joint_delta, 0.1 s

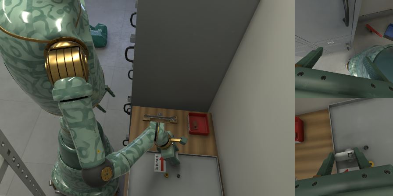R joints 4 46 -37 103 29 -70 -99, 406 -344 924, 51 -16 -84, -26 -97 3, 53. L joints -20 6 -12 56 -77 6 -133, 187 192 688, 54 -22 -81, -62 -76 -21, 110. Torso joints 532. Base. Camera 69 -761 1888, 23 60 -76, 96 -26 9

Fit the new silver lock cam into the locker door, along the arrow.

R490485520498497492512490 L501496507497500505490500 B500500500
